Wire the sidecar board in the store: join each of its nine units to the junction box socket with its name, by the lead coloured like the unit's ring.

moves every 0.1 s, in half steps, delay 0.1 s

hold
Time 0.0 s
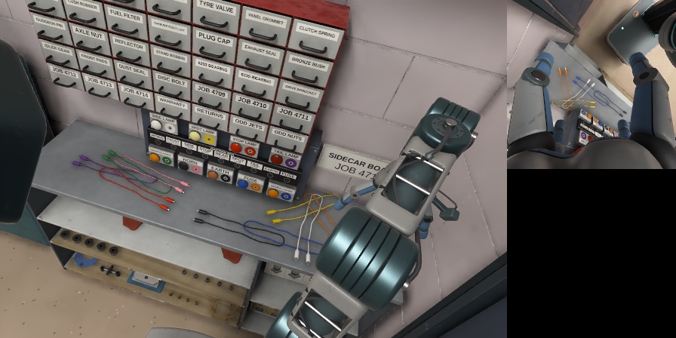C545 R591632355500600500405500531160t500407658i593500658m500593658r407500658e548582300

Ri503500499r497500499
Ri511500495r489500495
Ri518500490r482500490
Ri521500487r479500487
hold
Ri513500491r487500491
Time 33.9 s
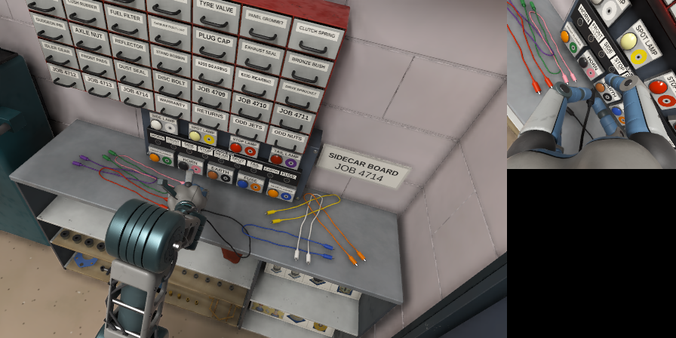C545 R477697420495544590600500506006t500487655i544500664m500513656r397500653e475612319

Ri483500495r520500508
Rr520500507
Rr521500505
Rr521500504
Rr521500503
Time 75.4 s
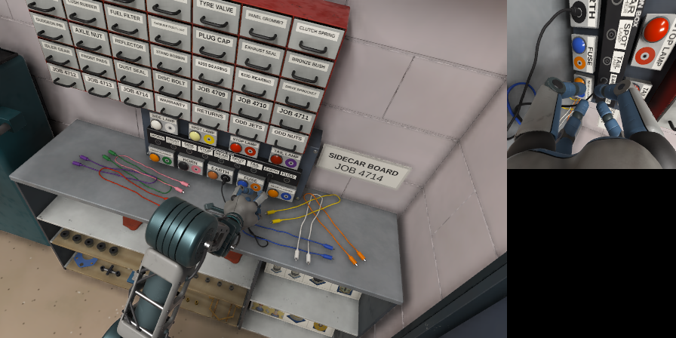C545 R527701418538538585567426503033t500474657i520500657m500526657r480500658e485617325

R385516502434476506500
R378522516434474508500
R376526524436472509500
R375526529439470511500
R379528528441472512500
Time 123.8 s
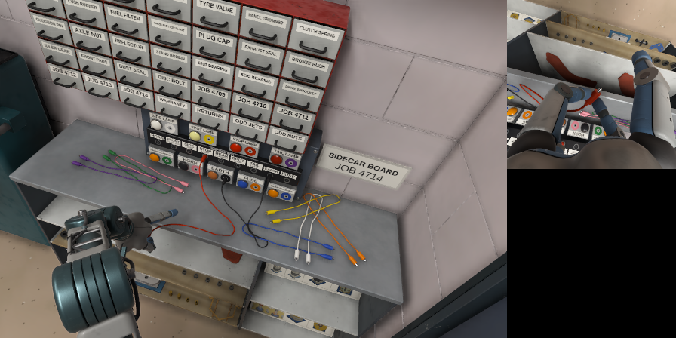C545 R448717384517589543434478572008t500487657i597500656m500514657r391500650e460621301

R451482504496564534500e487510515
R455482503494564534500e492508516
R453484503496564534500e492506516
R453484503495566530500e488512517
R453484503494568524500e481510523
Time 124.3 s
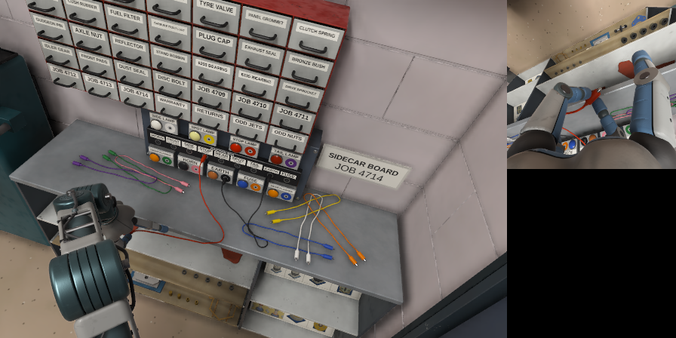C545 R435713384511595530495470595008t500487657i597500656m500514657r391500650e456623305

R451484504492568518500e472512528
R450484504492570516500
R451484504491570515500
R453484503491570515500
R453484503491570515500
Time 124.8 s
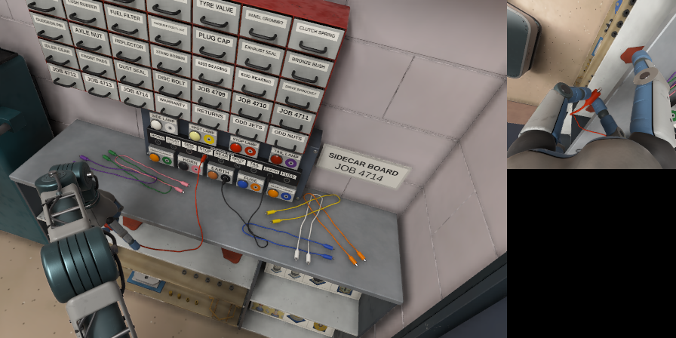C545 R422709385510598516558481579008t500487657i597500656m500514657r391500650e449626313

R455484503489570515500
R457486502491564513500
R461488501493558512500e491528523
R469488501494546510500
R480492501496536507500
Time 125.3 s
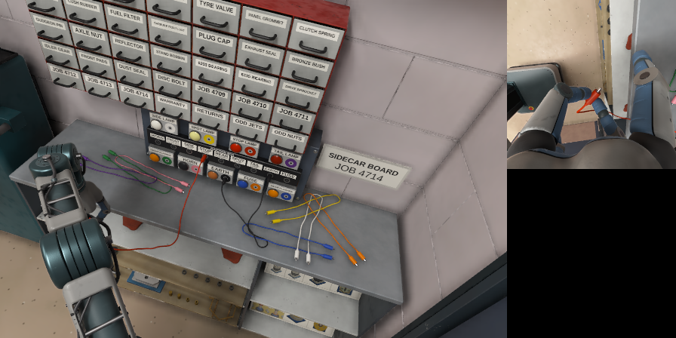C545 R410705385504600503595496530008t500487657i597500656m500514657r391500650e444633321

R484494502496526507500
R488496501497518505500
R496498501499510502500
hold
hold
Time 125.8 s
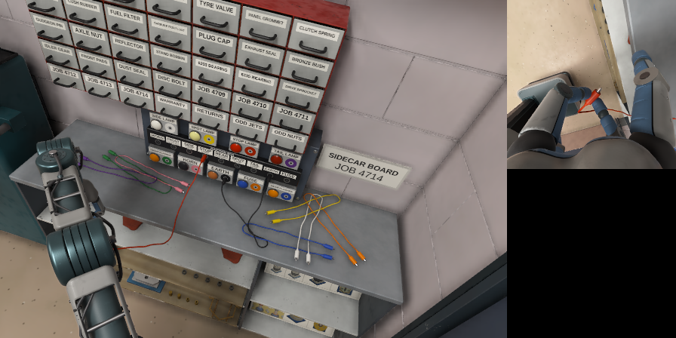C545 R407704385501600500599499515008t500487657i597500656m500514657r391500650e444635323

R500498500500500502500
hold
B501500500
B509500500
B523500500
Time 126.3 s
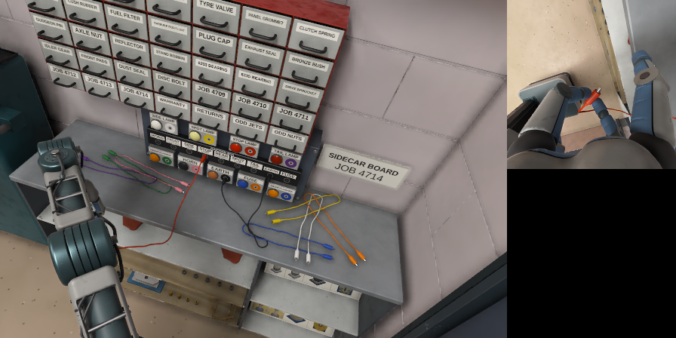C545 R407704385500600500599500515008t500487657i597500656m500514657r391500650e444635323

B537500501
B547500501
B554500501
B558500500
B556500500
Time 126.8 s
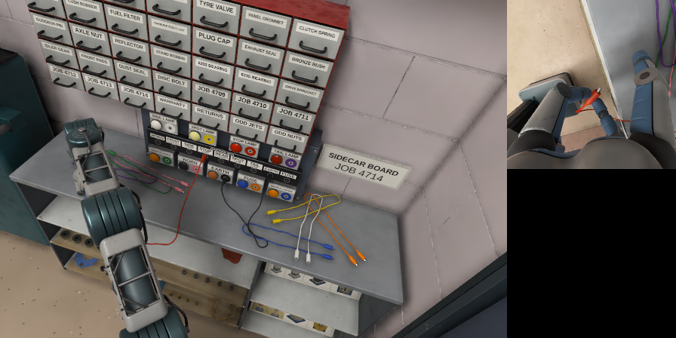C545 R414704408500600500599500516008t500487657i597500656m500514657r391500650e451635343

R500500500 B550500500
B540500501
B527500501
B513500500
hold
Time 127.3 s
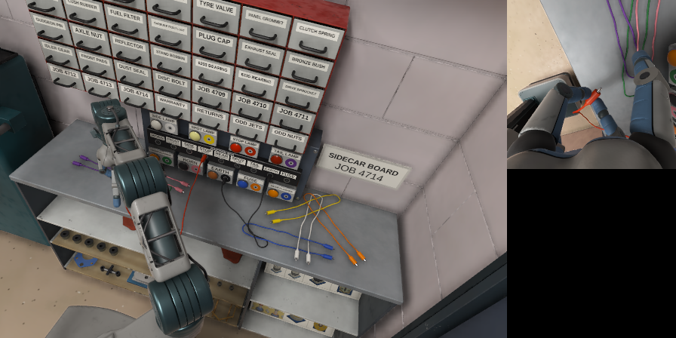C545 R421704430500600500599500516008t500487657i597500656m500514657r391500650e458635368

hold
hold
hold
R502512510
R504528524
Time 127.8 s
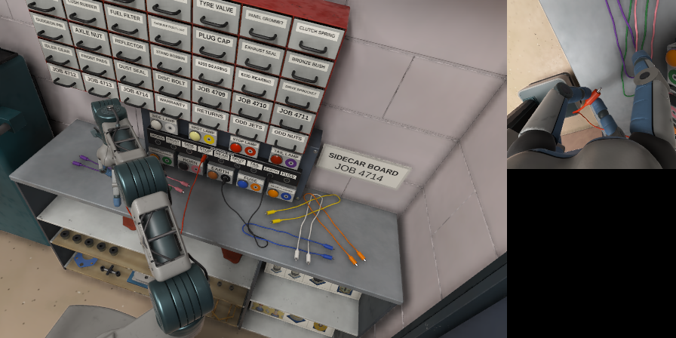C545 R421704429500600500599500516008t500487657i597500656m500514657r391500650e458635368

R508548541
R511562553
R512568557
R509564553
R507550537
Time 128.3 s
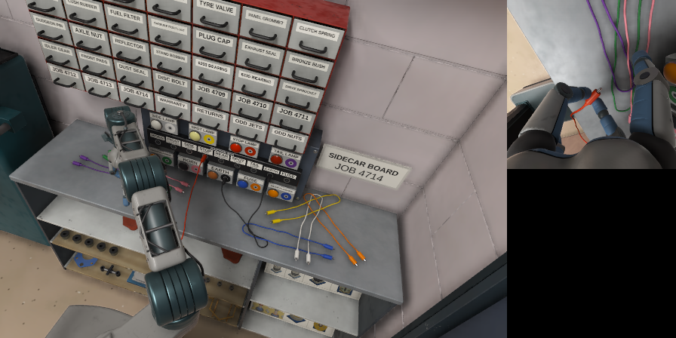C545 R423719442500600500599500516008t500487657i597500656m500514657r391500650e456643377

R505540521
R502534508
R500532500e500522502
R499526496e501518498
R499520496
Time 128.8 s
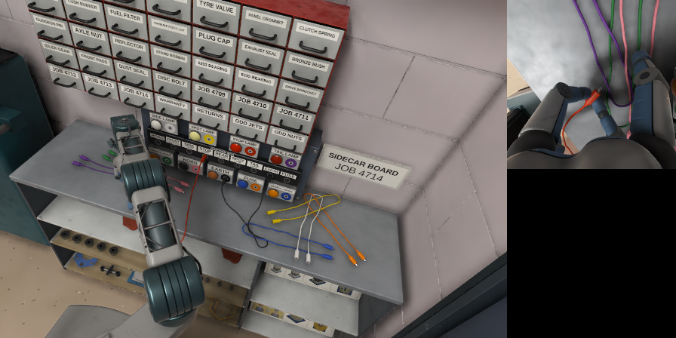C545 R424729445500600500599500516008t500487657i597500656m500514657r391500650e455651382

R500512498
hold
hold
hold
Rt500509496m500487493
R500500500t500503499m500495498
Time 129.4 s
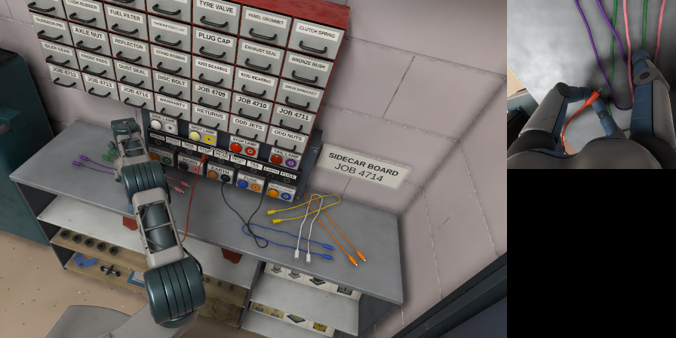C545 R423731445500600500599500516008t500487657i597500656m500514657r391500650e455652382

Rt500499500m500501500
Rt500497500m500503500
hold
hold
Rt500499500i505500498r497500498
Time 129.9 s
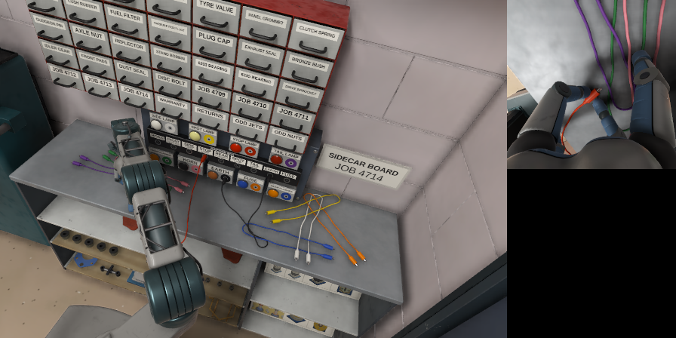C545 R423731445500600500599500516015t500484657i597500656m500517657r391500650e455652382

Rt500499500i514500492r492500494
Rt500498500i515500491m500501500r490500492
Ri514500491r490500492
Ri514500490r494500495
R500506500i512500491r495500495
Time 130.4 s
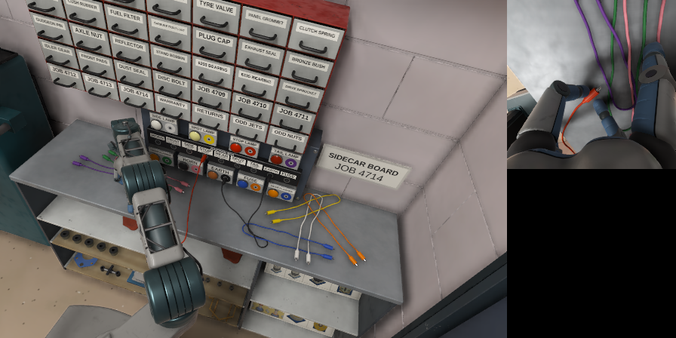C545 R423731445500600500599500516017t500482657i615500646m500518657r380500642e455652382

R500510500i509500493r496500496
hold
hold
Rt500504501m500496501
Ri501500499
Rt500504500
